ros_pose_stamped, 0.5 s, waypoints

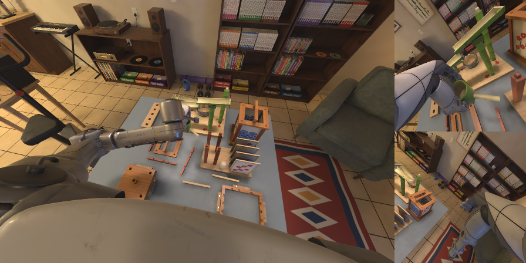R 473 -440 590, 0 0 -100, 99 17 0, 104, tips 9 -10 133, 25 112 135, 6 113 135, -11 113 131. L 531 159 232, 1 -1 -100, -100 -9 -1, 46, tips 13 -19 134, 26 -81 135, 7 -82 135, -12 -75 132. Base. Head 12 55. Camera 125 13 771, 56 12 -82, 21 -98 0
right_pose: {position: {x: 0.4725, y: -0.4401, z: 0.5896}, orientation: {x: -0.643, y: -0.766, z: -0.001, w: 0.002}}
right_gripper: {position: 0.1037}
right_thumb: {thumb_x: 0.0087, thumb_y: -0.0101, thumb_z: 0.1330}
right_index: {index_x: 0.0249, index_y: 0.1123, index_z: 0.1349}
right_middle: {middle_x: 0.0065, middle_y: 0.1127, middle_z: 0.1353}
right_ring: {ring_x: -0.0114, ring_y: 0.1132, ring_z: 0.1313}
left_pose: {position: {x: 0.5307, y: 0.1589, z: 0.2319}, orientation: {x: -0.739, y: 0.674, z: -0.006, w: 0.002}}
left_gripper: {position: 0.0462}
left_thumb: {thumb_x: 0.0134, thumb_y: -0.0188, thumb_z: 0.1338}
left_index: {index_x: 0.0257, index_y: -0.0808, index_z: 0.1355}
left_middle: {middle_x: 0.0068, middle_y: -0.0815, middle_z: 0.1350}
left_ring: {ring_x: -0.0116, ring_y: -0.0749, ring_z: 0.1315}
base: {forward: 0.0000, left: 0.0000, turn_left: 0.000}
head: {pan: 0.208, tilt: 0.960}

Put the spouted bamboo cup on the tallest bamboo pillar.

right_pose: {position: {x: 0.4719, y: -0.4399, z: 0.5900}, orientation: {x: -0.643, y: -0.766, z: -0.001, w: 0.002}}
right_thumb: {thumb_x: 0.0088, thumb_y: -0.0099, thumb_z: 0.1331}
right_index: {index_x: 0.0249, index_y: 0.1122, index_z: 0.1349}
right_middle: {middle_x: 0.0065, middle_y: 0.1127, middle_z: 0.1354}
right_ring: {ring_x: -0.0114, ring_y: 0.1130, ring_z: 0.1314}
left_pose: {position: {x: 0.5500, y: 0.1428, z: 0.3410}, orientation: {x: -0.703, y: 0.711, z: -0.002, w: 0.000}}
left_gripper: {position: 0.0317}
left_thumb: {thumb_x: 0.0149, thumb_y: -0.0409, thumb_z: 0.1288}
left_index: {index_x: 0.0240, index_y: -0.0659, index_z: 0.1324}
left_middle: {middle_x: 0.0066, middle_y: -0.0735, middle_z: 0.1329}
left_ring: {ring_x: -0.0116, ring_y: -0.0754, ring_z: 0.1316}
head: {pan: 0.210, tilt: 0.960}
